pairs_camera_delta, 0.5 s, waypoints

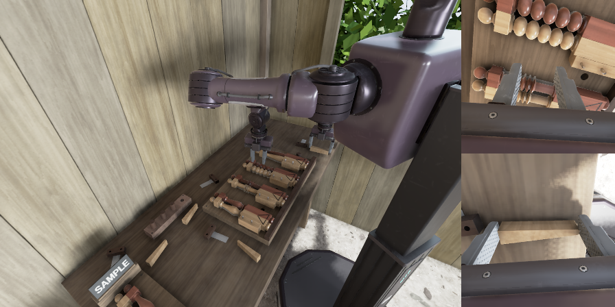R 484 -30 1217, 6 80 59, 84 28 -47, 93. L 123 28 994, 6 80 59, 92 18 -34, 39. Base. Camera 1546, -6 -81 -59

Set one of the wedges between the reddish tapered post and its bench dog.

R: position x=+0 y=+0 z=+0 rotation rx=+0.1 ry=-0.1 rz=+0.1 grip=-10 | L: position x=-29 y=+13 z=-13 rotation rx=-0.1 ry=-1.2 rz=-0.9 | base forward=+0 left=+0 turn_left=+0.0
